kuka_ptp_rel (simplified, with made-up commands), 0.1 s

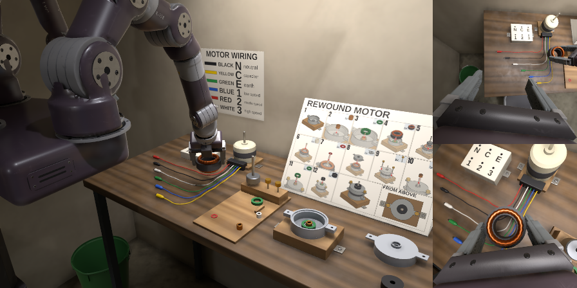R joints -9 42 60 58 119 16 36, 529 -57 89, 41 32 -86, 60 -80 0, 83. L joints 22 5 33 125 115 19 33, 402 257 293, 48 -12 -87, -22 -98 1, 94. Torso joints 870. Base. Camera -279 -745 571, 72 58 -37, 61 -79 -5

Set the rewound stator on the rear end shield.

R: PTP_REL {A1 2.93, A2 -2.75, A3 2.84, A4 0.60, A5 1.24, A6 0.49, A7 -1.49}
R: GRIP(70.0)
